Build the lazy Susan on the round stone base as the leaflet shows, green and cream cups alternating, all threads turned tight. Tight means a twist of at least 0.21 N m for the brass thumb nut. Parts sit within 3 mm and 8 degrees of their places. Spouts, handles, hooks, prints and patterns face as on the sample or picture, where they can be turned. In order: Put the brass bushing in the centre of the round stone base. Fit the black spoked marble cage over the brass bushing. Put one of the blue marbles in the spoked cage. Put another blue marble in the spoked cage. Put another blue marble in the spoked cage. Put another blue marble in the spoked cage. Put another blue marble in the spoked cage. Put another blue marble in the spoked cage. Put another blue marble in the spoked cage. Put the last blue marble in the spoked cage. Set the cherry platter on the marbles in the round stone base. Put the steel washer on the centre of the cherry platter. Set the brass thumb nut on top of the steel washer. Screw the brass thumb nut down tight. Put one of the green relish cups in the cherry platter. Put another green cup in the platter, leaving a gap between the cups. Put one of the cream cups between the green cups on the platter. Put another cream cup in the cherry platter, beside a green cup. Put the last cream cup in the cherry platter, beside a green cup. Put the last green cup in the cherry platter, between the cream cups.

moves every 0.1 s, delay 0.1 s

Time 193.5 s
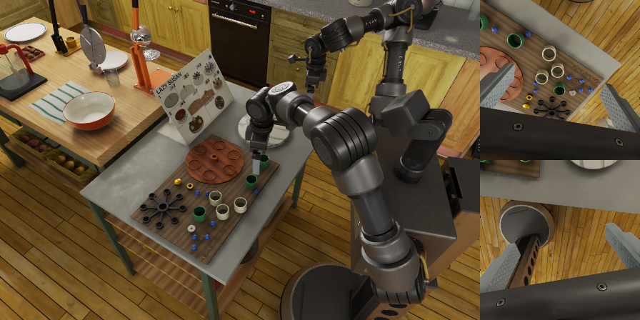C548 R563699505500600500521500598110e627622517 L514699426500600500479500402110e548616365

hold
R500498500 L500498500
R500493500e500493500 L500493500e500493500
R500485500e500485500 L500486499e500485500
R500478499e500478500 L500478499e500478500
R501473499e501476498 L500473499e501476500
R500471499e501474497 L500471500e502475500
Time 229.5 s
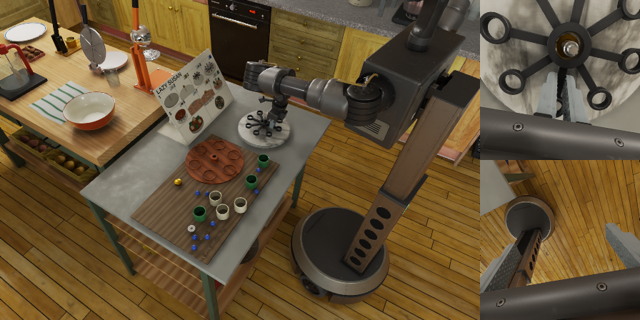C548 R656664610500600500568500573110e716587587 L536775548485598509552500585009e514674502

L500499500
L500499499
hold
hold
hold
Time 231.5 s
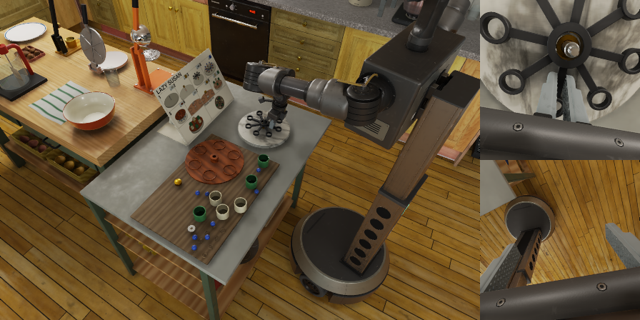C548 R656664610500600500568500573110e716587587 L536775548485598509551500586009e514674502

L500503500
L500503500
L500503499
L500503499
L500503500
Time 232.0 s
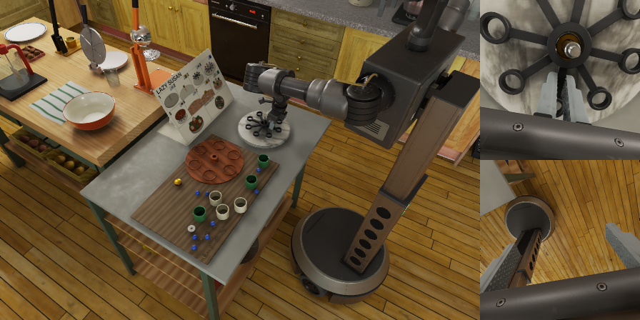C548 R656664610500600500568500573110e716587587 L536777547485599509551500586009e514675502

L500503500
L500503500
L500503500
L500502500
L500502500
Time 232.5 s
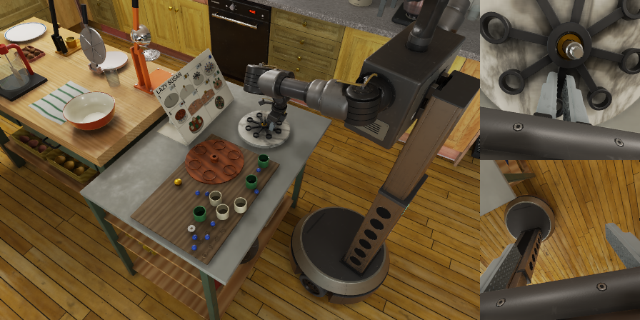C548 R656664610500600500568500573110e716587587 L536779547485599509551500586009e514677502

L500503500
L500503500
L500503500
L500503500
L500504499
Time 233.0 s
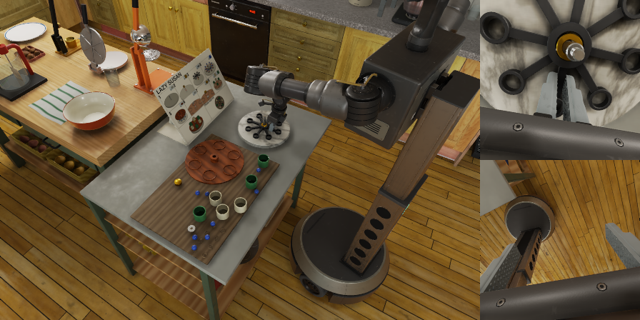C548 R656664610500600500568500573110e716587587 L536780548485599509551500586009e515678502

hold
L500503499
L500503500
hold
L501503499
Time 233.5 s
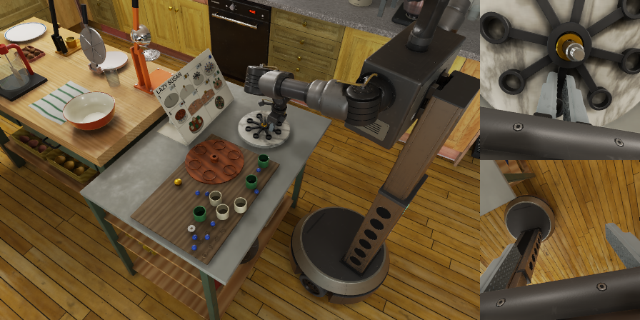C548 R656664610500600500568500573110e716587587 L536780548485599509551500586009e515678502

L501502498
L500503499
L499503499
hold
L498502500
hold
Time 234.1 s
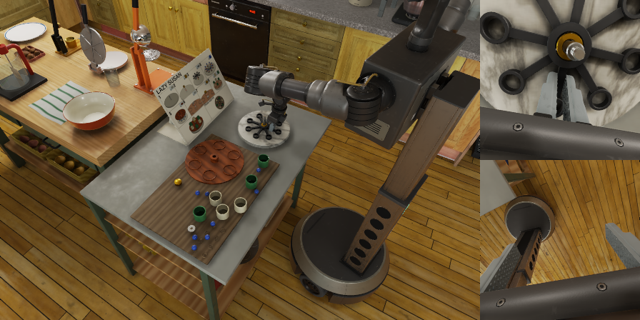C548 R656664610500600500568500573110e716587587 L536780547485599509551500586009e515678502

L498503501
L499503502
hold
L500503501
hold
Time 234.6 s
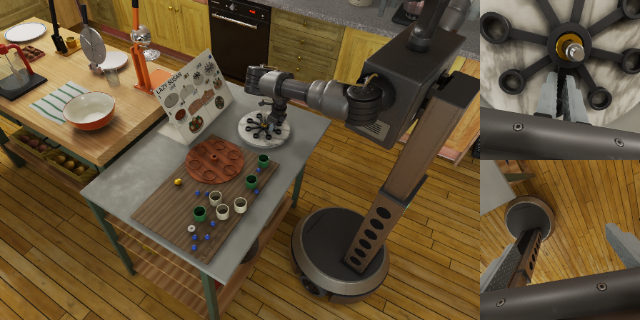C548 R656664610500600500568500573110e716587587 L536780548485599509551500586009e515678502

L501503501
hold
L502502500
L502502499
L501503499
hold
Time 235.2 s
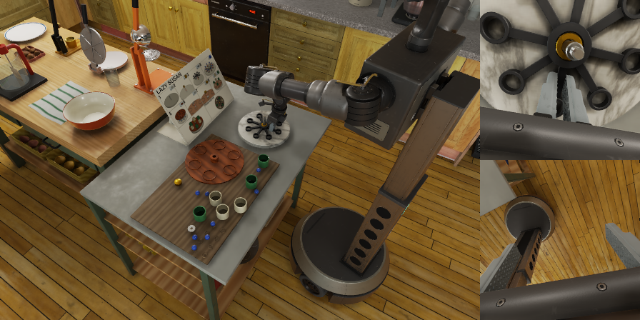C548 R656664610500600500568500573110e716587587 L537780548485599509551500586009e515678502

L500503497
L499503497
L498503497
L497503498
L496503498
L495503499
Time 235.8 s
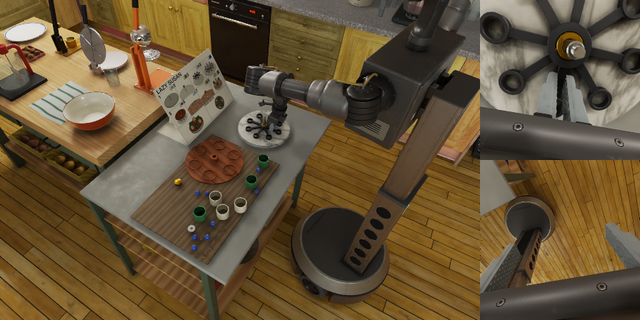C548 R657664610500600500568500573110e716587587 L537780547485599509551500586009e515678501

hold
L495503500
L495503501
L494503502
L495503503
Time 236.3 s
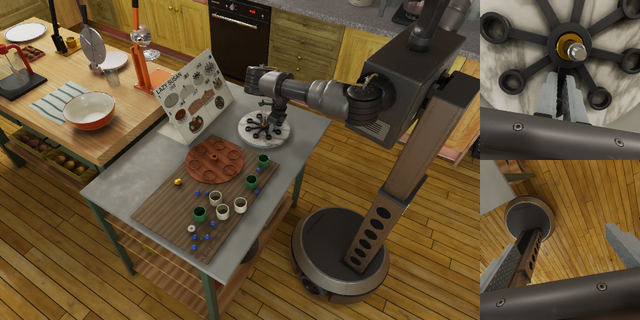C548 R657664610500600500568500573110e716587587 L536780547486599509551500586009e514678501

L495503504
hold
L496503502
L498504501
L499503500
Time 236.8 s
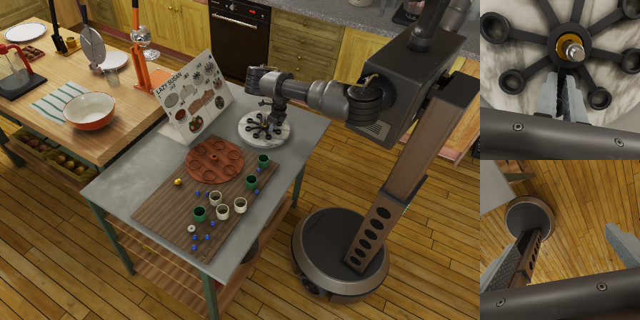C548 R657664609500600500568500573110e716587587 L536780548486599509551500586009e515678501

L500503499500500501500
L501503498500501501500
L502503498
hold
L501503497
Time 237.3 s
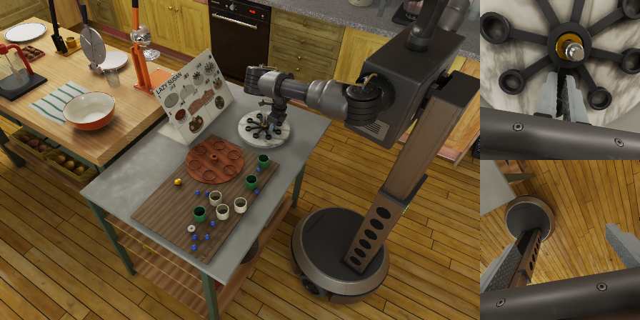C548 R656664610500600500568500573110e716587587 L536780548485599509552500585009e515678501

L501503498
L501502499
L502503499
hold
L503503499
L504503500
L504503499
hold
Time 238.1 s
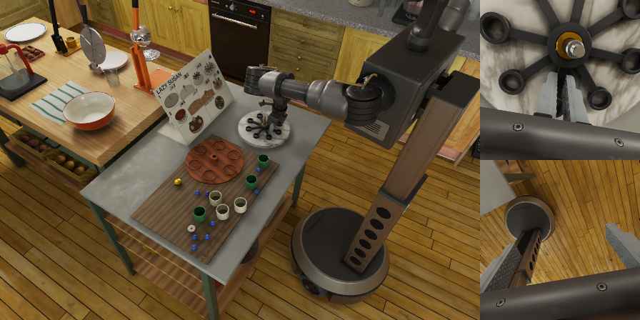C548 R656664610500600500568500573110e716587587 L537780547485599509552500585009e515678502

L504503498
hold
L504502497
L505503496
L505503495
L505503495500500500500
L503503496
L502503497500500499500
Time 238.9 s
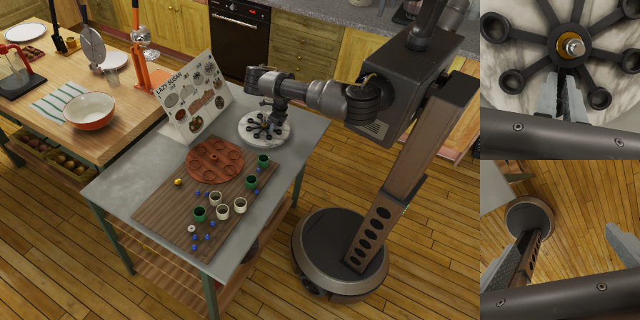C548 R656664610500600500568500573110e716587587 L537780547485598509552500586009e515678501

L501503498
L500502499
L499501499
L499500500500501499500
hold
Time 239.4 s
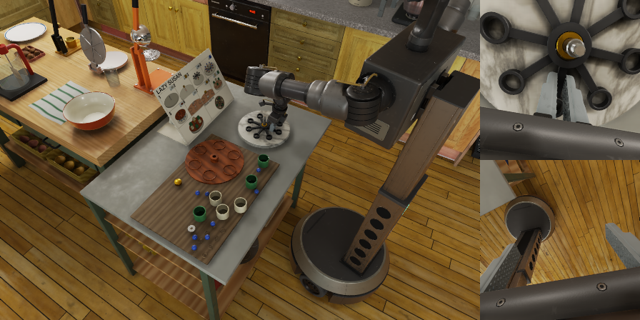C548 R656664610500600500568500573110e716587587 L537780547485599509552500586009e515678501

L499501501
L500502501
hold
L500503499
hold
L500503498
L499503497
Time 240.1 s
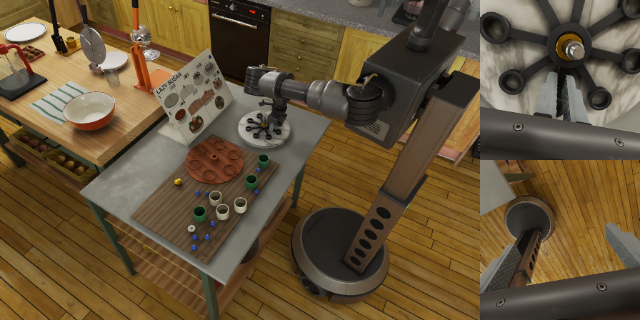C548 R656664610500600500568500573110e716587587 L537780547486599509552500585009e515678501

L498503497
hold
L497503497
L496503497
L495503497
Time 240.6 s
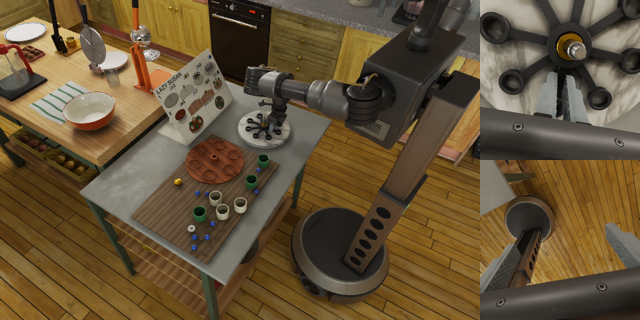C548 R657664610500600500568500573110e716587587 L536780547486599509553499585009e514678501

L495503498
L494503499
L493503500
L492503500
L492504500
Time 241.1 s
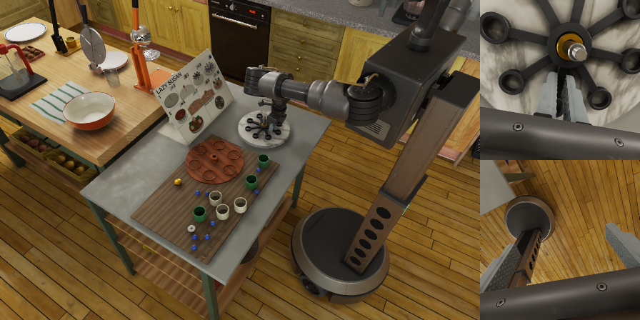C548 R657664610500600500568500573110e716587587 L536780547486599510553499585009e514678500

L494504500
L496504500500500501500
L497504500500500502500
L498504500
hold
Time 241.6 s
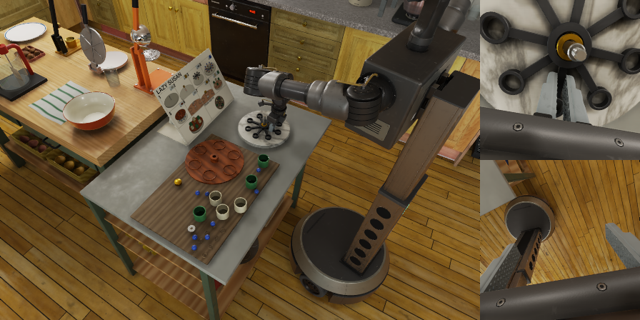C548 R656664610500600500568500573110e716587587 L536780547486599510553499585009e514678500

L497503500
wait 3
L496501501
L496500502
L495499504
L494500504
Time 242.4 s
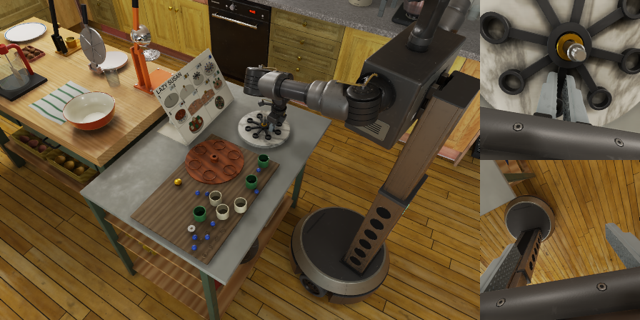C548 R656664610500600500568500573110e716587587 L536780547486599510554499584009e514678500

L494501505
L494502505
L494503505
L495503504
L497503502
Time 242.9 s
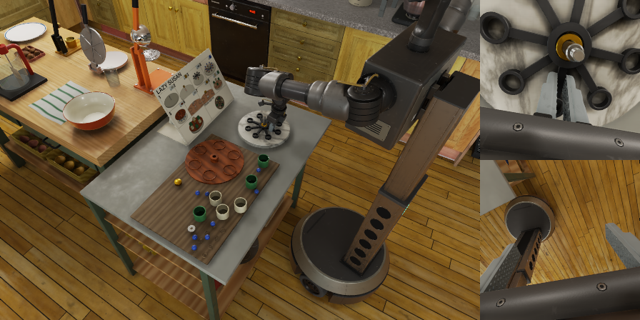C548 R657664609500600500568500573110e716587587 L536780547486599509553500584009e514678501

L498503501
L500503499
L500502498
L501502497501501502500
hold
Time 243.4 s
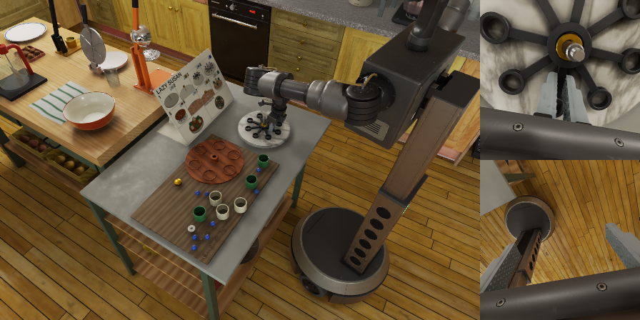C548 R656664610500600500568500573110e716587587 L536780547486599510553500585009e514678501

L501503497500502501500
L500503499
L500503499500500501500
hold
L501503500
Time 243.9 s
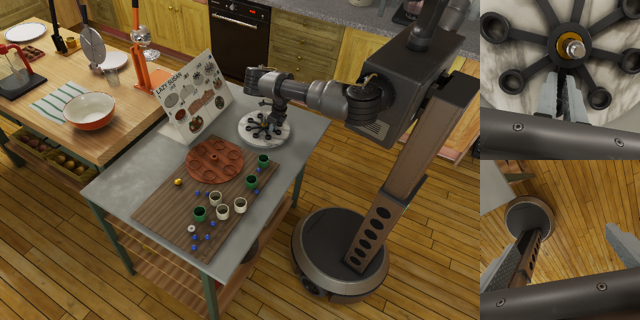C548 R656664610500600500568500573110e716587587 L536780547485598510554500584009e514678501

L502503501
L503503501
hold
L504502501
L505502501
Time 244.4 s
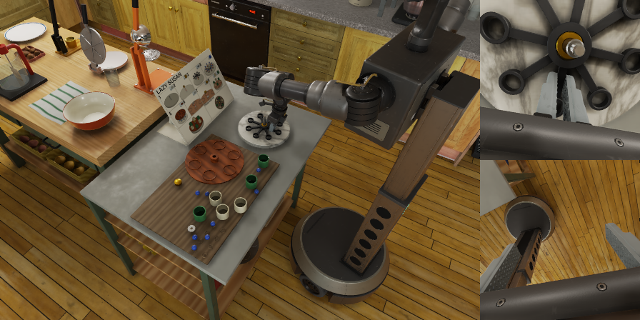C548 R656664610500600500568500573110e716587587 L537780547485598510554500584009e514678501

L505503501
L506503500
L507502500
L508502500
L507501500
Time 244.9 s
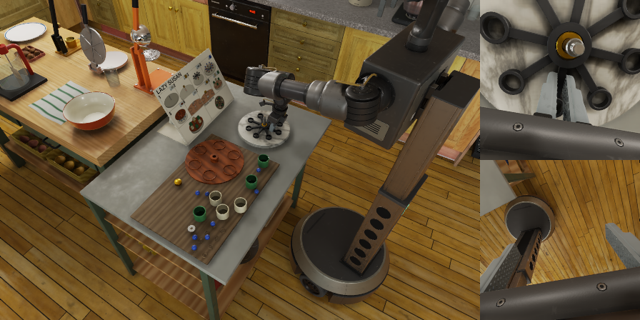C548 R656664610500600500568500573110e716587587 L537780547485598510554500584009e515678501

L505500500501501500500
L503499500
L501499500
L500500500500500500500
L499501500500499500500
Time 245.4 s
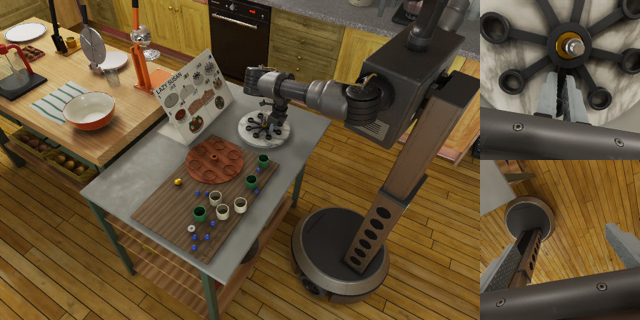C548 R656664610500600500568500573110e716587587 L537780547485598510554500584009e514678501

L499503500500498500500
L499504500
hold
L500503501
hold
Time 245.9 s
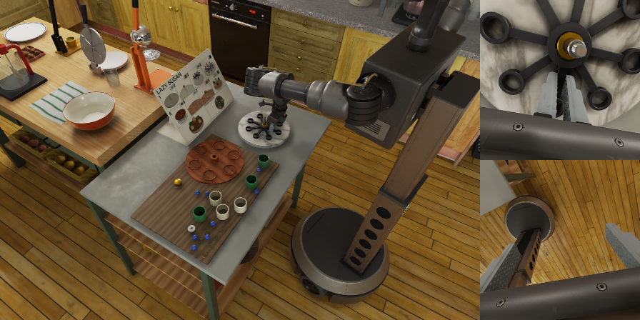C548 R656664610500600500568500573110e716587587 L537780547486599509553500585009e514678501

L499502500501501501500
hold
L499502500501501501500
hold
L499503500
hold
L499503500501499501500
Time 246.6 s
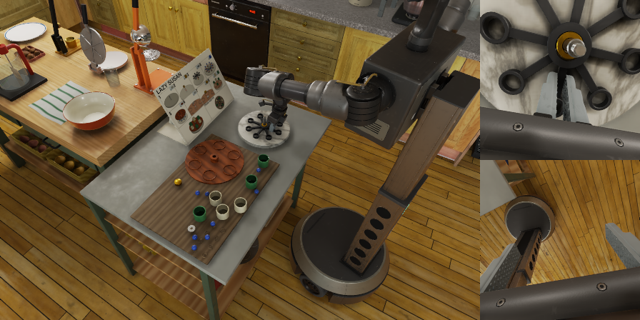C548 R656664610500600500568500573110e716587587 L537780547486599510554500584009e514678501

L499502499
hold
L499503498
L499503497
hold
L498502496
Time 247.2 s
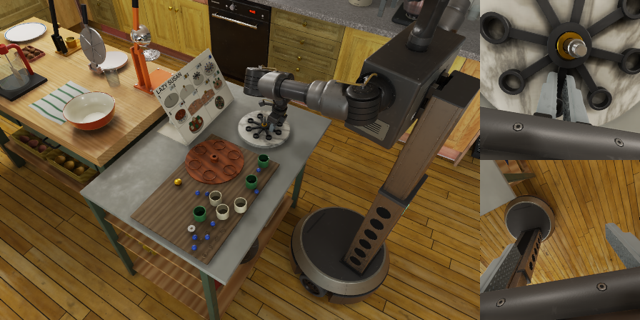C548 R656664610500600500568500573110e716587587 L537780547486598510553499585009e514678500

L497503495
L496503495
L496503494500500501500
L495503495
L494503495
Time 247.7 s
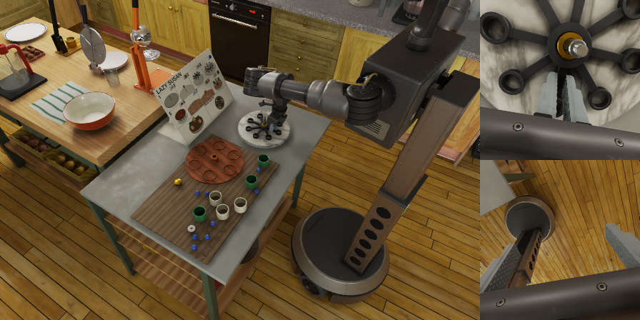C548 R657664610500600500568500573110e716587587 L537780547486598510554499584009e514678500

L494503496500500501500
L495503498500501501500
L497503499500502502500
L498503500500503502500
L499503501500503501500
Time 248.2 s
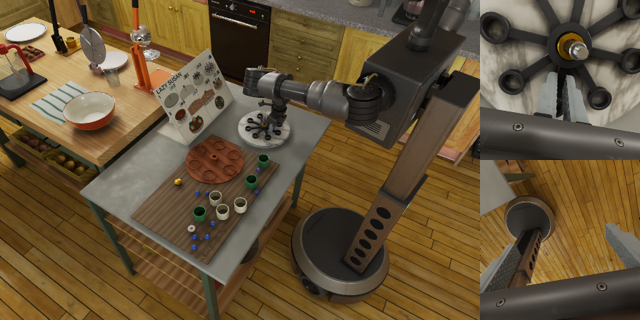C548 R656664610500600500568500573110e716587587 L536780547486598511556499583009e513678499

L499504501
L500503501500499501500
L500503501500498501500
L500503501500498501500
L499503502
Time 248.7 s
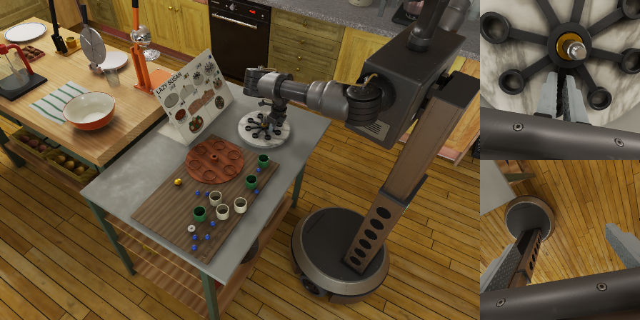C548 R656664610500600500568500573110e716587587 L536780547486598510556499583009e514678500

L500502502
hold
L501503502
L500503503500501501500
hold
hold
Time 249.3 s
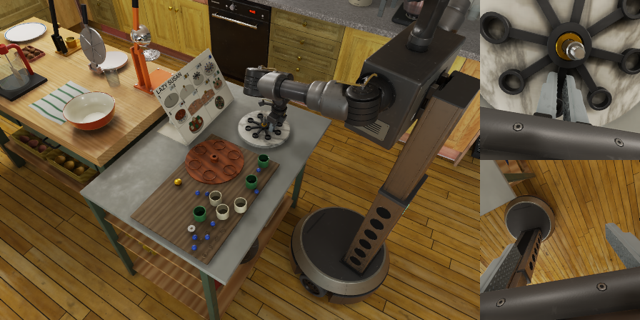C548 R656664610500600500568500573110e716587587 L536780547486598510556500583009e514678500

hold
L500500501500500500500
hold
hold
hold
L500499500
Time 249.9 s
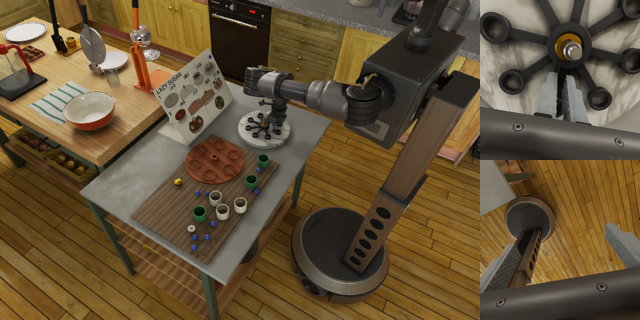C548 R656664610500600500568500573110e716587587 L536780547486598510556500583009e514678501

hold
hold
L500500500
L500500500500500500512
hold
hold
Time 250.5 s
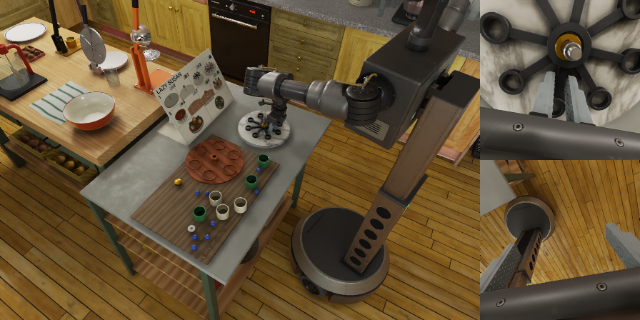C548 R656664610500600500568500573110e716587587 L536780547486599510556500583021e514678501

hold
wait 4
L501501499501499501500
hold
hold
L500499500500499500500
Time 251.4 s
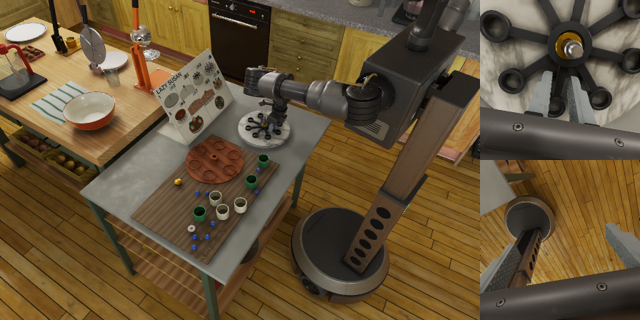C548 R656664610500600500568500573110e716587587 L537780547485598510556500583021e514679500

hold
hold
L500493500
L499485498500501500513
L496475488499503500500
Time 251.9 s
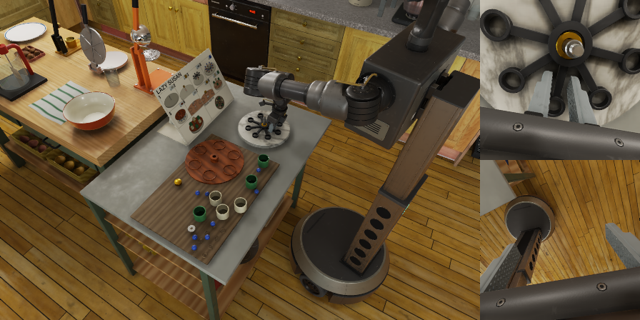C548 R656664610500600500568500573110e716587587 L537779547485598510555500584021e514678501

L494472476499507499500
L490476462498512498500
L488485453497517497500
L487493448496519496500
L487496449497520496500
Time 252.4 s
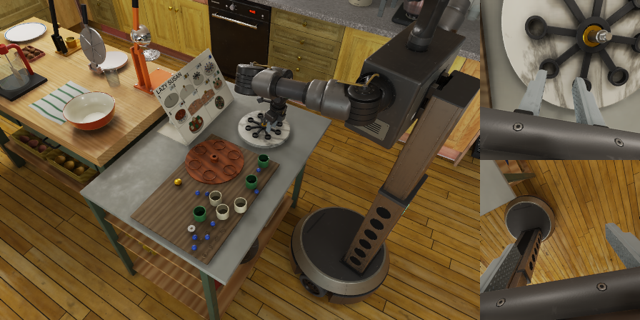C548 R656664610500600500568500573110e716587587 L533768534488599510567501574034e505669489

L487497448496521497500e480490453
L487497448496521498500e483490453
L487496448496520498500e486489453
L487497448496520497500
L487498448495520498500
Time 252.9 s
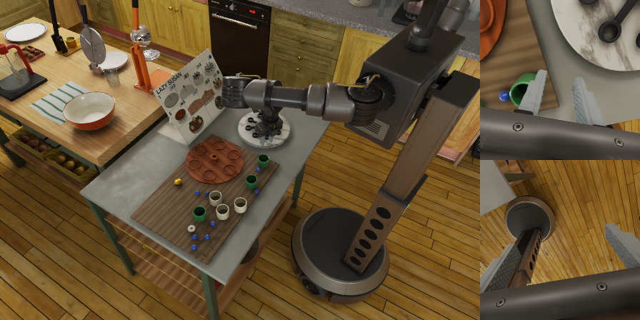C548 R656664610500600500568500573110e716587587 L527767509496600507588501547034e495665466

L487500448495520498500
L488505453496515499500
L489510461498510499500
L494514476499505500500
L497515489e503518487
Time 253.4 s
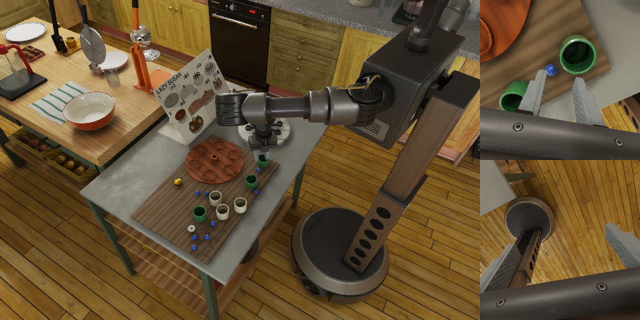C548 R656664610500600500568500573110e716587587 L520768486499600501598500521034e492664443

L499510499
L499505500
hold
hold
hold
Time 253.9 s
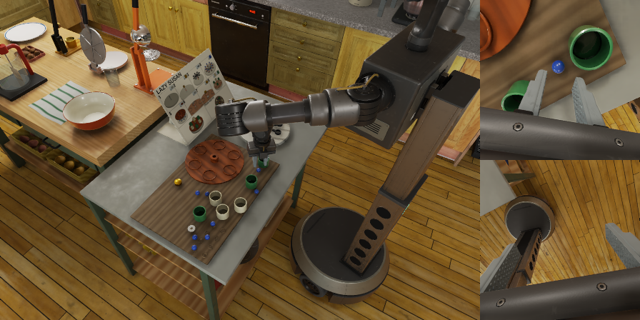C548 R656664610500600500568500573110e716587587 L519772483499600501598501519034e492668440

L499506501
L498514502499501499500
L497521502
L498523501
L499519500
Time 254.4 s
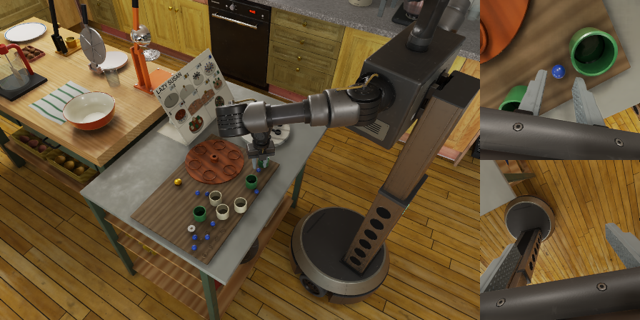C548 R656664610500600500568500573110e716587587 L519776484500600500598500518034e493671441

L500513499
L501507499
hold
hold
L500500500500501500482
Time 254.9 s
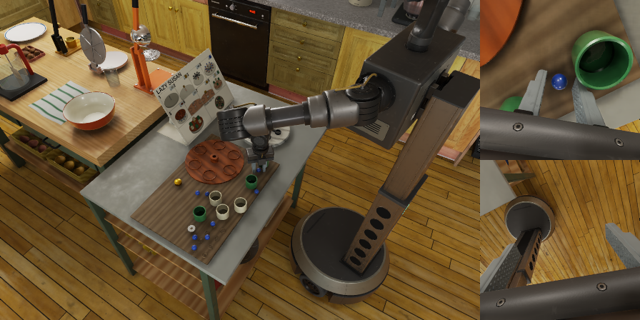C548 R656664610500600500568500573110e716587587 L519782484500600500598500519034e493676442

hold
L500500500500500500500
hold
hold
hold
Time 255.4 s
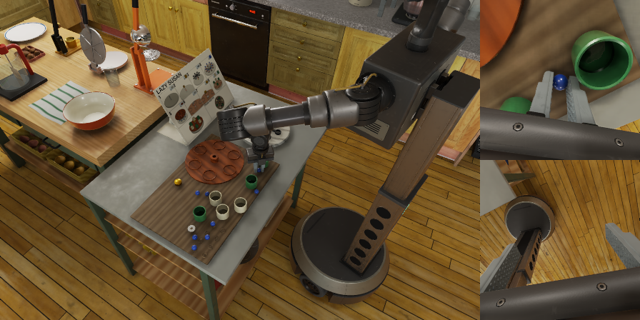C548 R656664610500600500568500573110e716587587 L519782484500600500598500518018e493676442

L500491500
L500482501
L502469507500499501500
L507463514500496500500
L513466528500493500500e499479533
L519476540499490500500
